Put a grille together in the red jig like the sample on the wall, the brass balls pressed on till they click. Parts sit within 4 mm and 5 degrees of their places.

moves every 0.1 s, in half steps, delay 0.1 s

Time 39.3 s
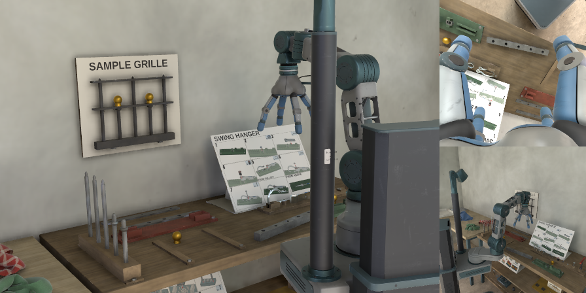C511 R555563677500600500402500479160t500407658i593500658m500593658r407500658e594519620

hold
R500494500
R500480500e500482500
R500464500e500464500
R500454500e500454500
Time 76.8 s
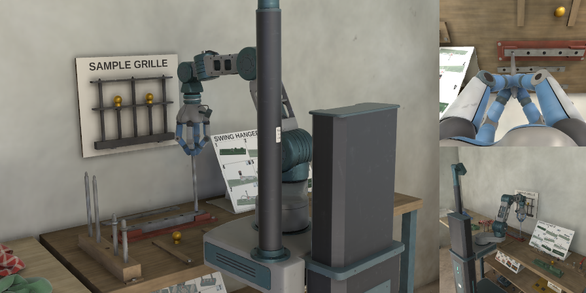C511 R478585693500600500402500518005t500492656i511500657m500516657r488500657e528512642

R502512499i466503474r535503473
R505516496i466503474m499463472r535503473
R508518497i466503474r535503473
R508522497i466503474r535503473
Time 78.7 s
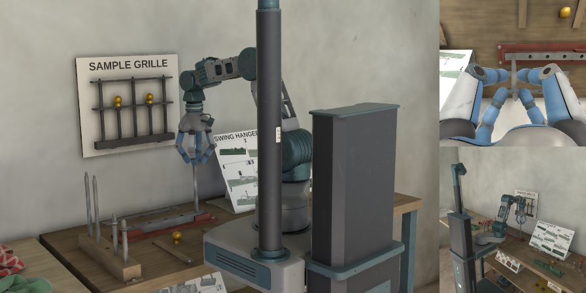C511 R479592692500600500402500518031t500477657i523500657m500527657r476500657e529513642

R500450500
R500450500
R500454493
R498456480
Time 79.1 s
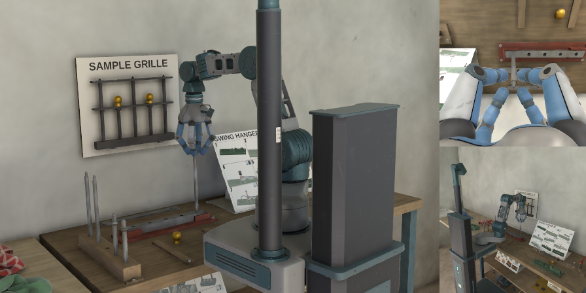C511 R479584692500600500402500518028t500477657i524500657m500524657r477500657e530512641

R490466455
R478480429
R467498410
R462510404
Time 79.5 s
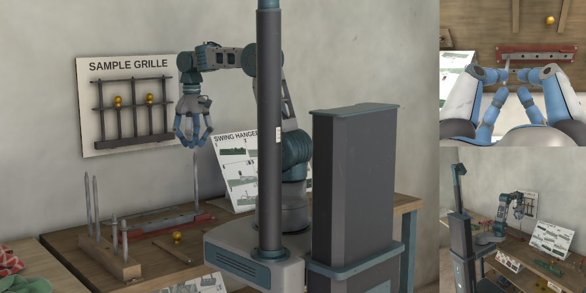C511 R477577683500600500402500518028t500477657i524500657m500524657r477500657e532509636

R459520402
R459524402
R459526402
R460528403
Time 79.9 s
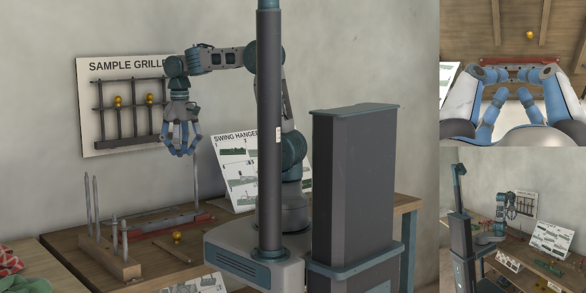C511 R468580663500600501402500518028t500477657i524500657m500524657r477500657e532507629

R460530403
R460530403
R460528403
R460528403
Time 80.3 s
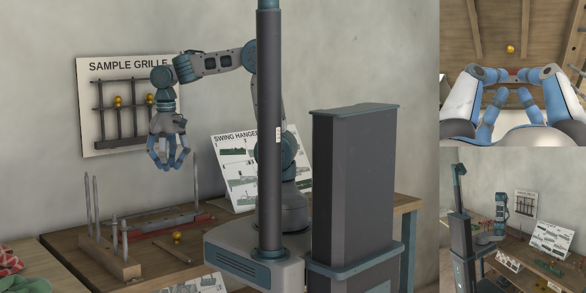C511 R460586642500600501402500518028t500477657i524500657m500524657r477500657e529507626

R460528403
R460528403
R461526402e454510484
R461526402e450512479
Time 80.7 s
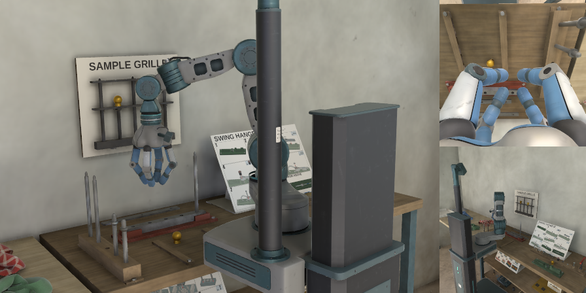C511 R451592621500600501402500518028t500477657i524500657m500524657r477500657e520507623

R461526402e448514473
R459526402
R461526405
R466524409
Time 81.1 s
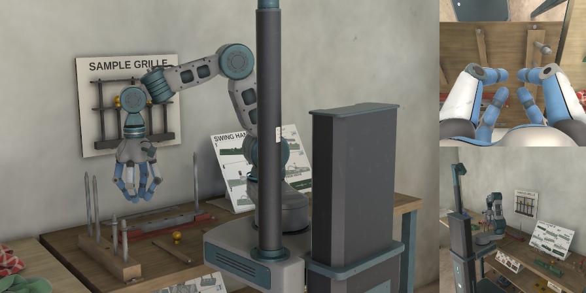C511 R443598600500600501402500518028t500477657i524500657m500524657r477500657e509510617

R472522427
R482522451
R491528477
R497538492
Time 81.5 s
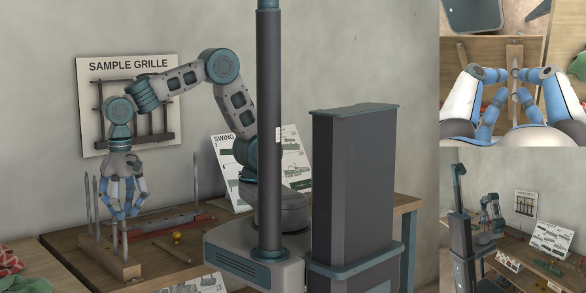C511 R437603585500600500402500518028t500477657i524500657m500524657r477500657e499513610

R499534498
R500516500
hold
R501500502
